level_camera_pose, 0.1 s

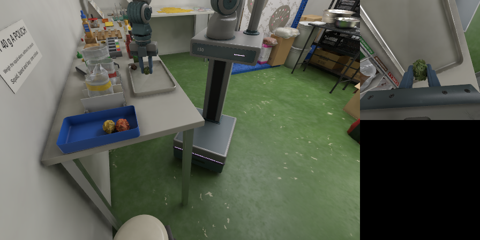R -151 328 718, 0 100 -2, 100 0 -5, 27. Base. Camera 1236, 0 66 75, 100 0 0
R462582430500600498600500495027 B500500500

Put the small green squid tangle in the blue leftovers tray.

R462579415501600495598498478025
